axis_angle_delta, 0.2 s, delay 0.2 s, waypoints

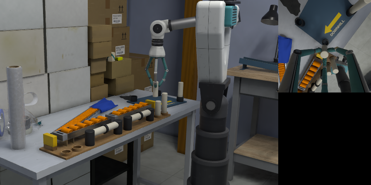R 384 -475 884, 0 1 -100, -97 26 0, 23, tips 0 -19 199, 15 9 199, -15 9 199. Base. Camera -218 1335 1307, 35 -91 -24, -93 -36 2

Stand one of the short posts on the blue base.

position: -0.2 -1.5 -2.2; rotation: -0.92 -0.31 -0.25 0.2; gripper: 0.7; thumb: 0.0 0.8 -0.3; index: -1.0 -0.6 -0.4; middle: 1.0 -0.8 -0.4
base: 0.0 0.0 0.0
